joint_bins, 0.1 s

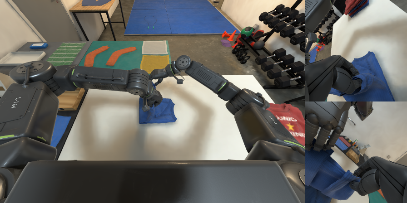R joints 61 31 -65 85 108 -56 -55, 526 -6 183, 0 34 -94, 0 94 34, 5, tips 13 34 103, 17 51 105, 3 51 104, -11 47 103, -23 48 92. L joints 84 30 -94 124 66 -69 30, 386 -4 184, 0 26 -97, -40 88 24, 0, tips 13 -36 102, 17 -49 104, 3 -48 104, -11 -45 102, -24 -47 92. Torso joints 767. Base. Head 0 57. Camera 125 -8 624, 55 0 -84, 0 -100 -1

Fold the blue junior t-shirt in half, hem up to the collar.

127 129 129 128 129 128 127 0 128 128 128 128 128 128 128 128 128 128 128 128 128 128 128 128 126 128 127 128 127 129 0 128 128 128 128 128 128 128 128 128 128 128 128 128 128 128 128 128 129 128 128 128
